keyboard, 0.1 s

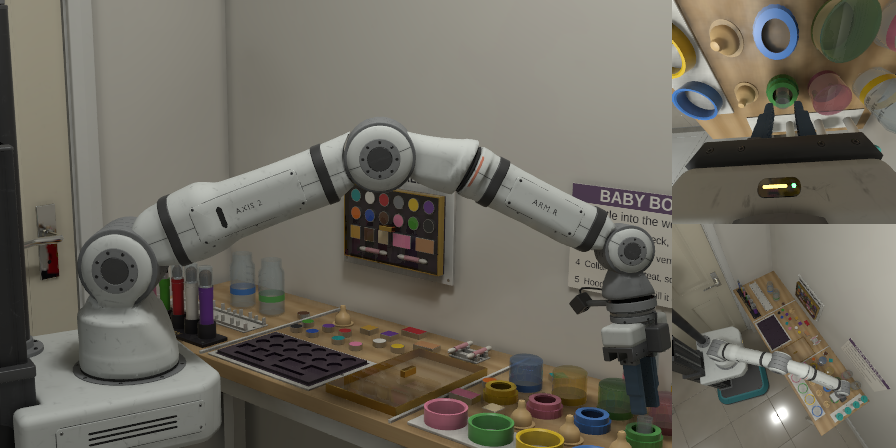R 442 550 1347, 15 98 -14, 69 0 72, 29. Base. Camera 613, 0 21 98, 100 0 0

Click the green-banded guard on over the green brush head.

> a1 f7
